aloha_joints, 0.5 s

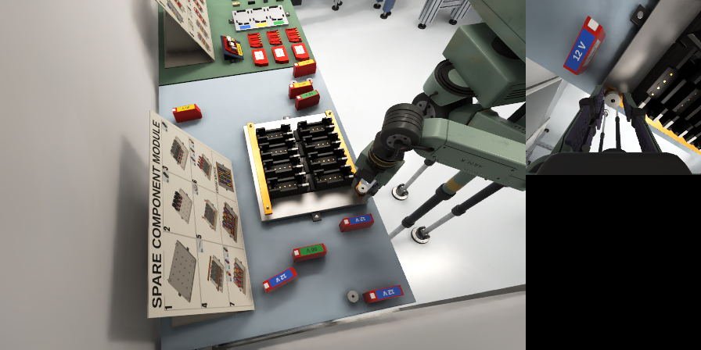R joints -104 109 66 131 60 95 113, 493 168 927, 0 0 -100, 57 -82 0, 30. Torso joints 577. Base. Camera 805 451 1596, -8 -48 -87, -98 19 -2
[-1.818, 1.903, 1.148, 2.289, 1.045, 1.649, 1.976, 0.25, 0.577, 0.000, 0.000, 0.000]

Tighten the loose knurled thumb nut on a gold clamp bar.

[-1.832, 1.938, 1.154, 2.281, 1.022, 1.625, 0.797, 0.25, 0.576, 0.000, 0.000, 0.000]
